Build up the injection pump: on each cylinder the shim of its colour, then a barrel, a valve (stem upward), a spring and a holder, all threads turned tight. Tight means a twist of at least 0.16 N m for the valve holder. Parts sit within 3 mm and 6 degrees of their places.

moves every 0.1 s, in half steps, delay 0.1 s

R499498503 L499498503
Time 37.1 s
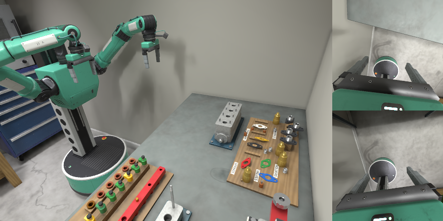C530 R387573479499600500454499411110e307532434 L472573512500600500454500411110e422534590

R499494503 L499494503
R499486503e504488501 L497486503e502492495
R499474503e504474501 L497474503e503478497
R499462503e504464499 L497460503e502466495
R497452503e504460501 L499452503e501464491
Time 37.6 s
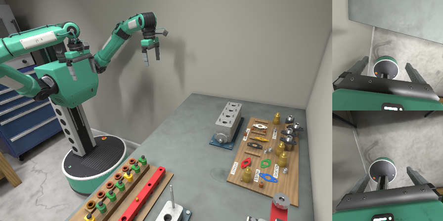C530 R387569479499600500454499411110e307530434 L472569512500600500454500411110e422532590

R499442503e505456502 L499444503e500462489
R499448503e505456502 L499450503e501462491
R499456503e504458501 L499456503e502462493
R499458503e504458501 L499458503e502462495
R499452503e504458501 L499452503e502462493
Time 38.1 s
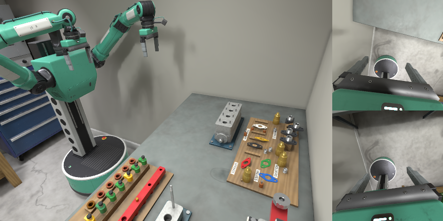C530 R387556479499600500454499411110e307518434 L472556512500600500454500411110e422520590

R499452503e504458501 L497452503e502462493
R499456503e504458501 L497456503e502462495
R497458503e504458501 L499458504e502462495
R497456503e504458501 L499456504e502464495
R499458503e504460501 L499458503e502464495
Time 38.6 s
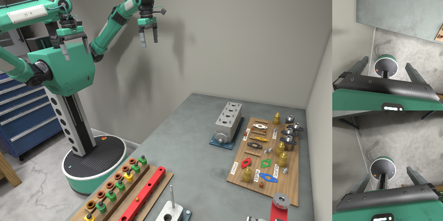C530 R387544479499600500454499411110e307506434 L472545512500600500454500411110e422508590

R499456503e506460500 L497458503e502464493
R499458503e506460500 L497458503e502464493
R499458503e506460500 L499458503e502464495
R499464503e506460498 L499464503e505464496
R499476503e506468498 L499476503e506472498
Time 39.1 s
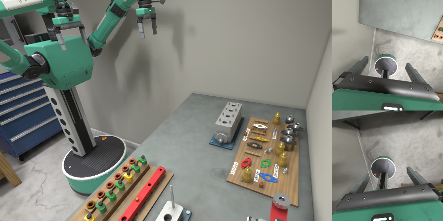C530 R387533478499600500454499411110e307495434 L472534512500600500454500411110e422497590

R499488503 L499488503e501488496
R499496503 Le501504491
L497498503
hold
L498496505
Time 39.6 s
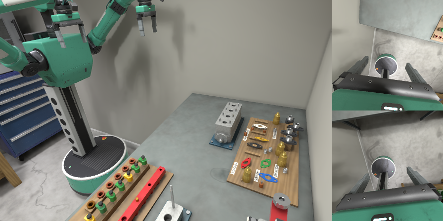C530 R387531478499600500454499411110e307491434 L472532512499600500454500411110e422493590

hold
B502499500
B506497500
B511494500
B516491499
